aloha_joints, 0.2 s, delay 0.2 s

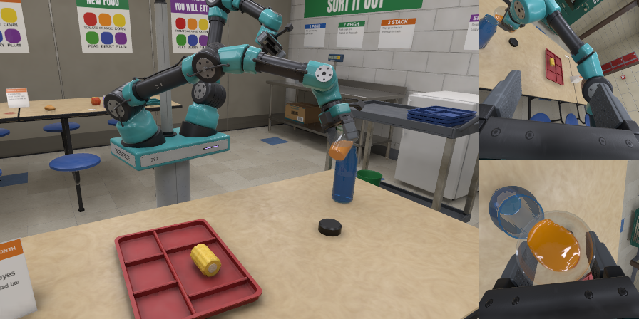R joints -25 71 39 139 -55 -38, 821 152 224, 52 -6 -85, 83 -22 52, 67. L joints 9 -17 129 78 37 109, 399 251 489, 79 -58 -22, -33 -69 64, 94. Camera 1398 -766 500, -72 62 -32, 65 76 2
[0.156, -0.299, 2.243, 1.366, 0.638, 1.911, 1.00, -0.439, 1.241, 0.680, 2.434, -0.961, -0.658, 0.71]

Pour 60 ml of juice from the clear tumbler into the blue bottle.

[0.156, -0.299, 2.243, 1.366, 0.639, 1.911, 1.00, -0.472, 1.282, 0.602, 2.314, -1.062, -0.665, 0.61]
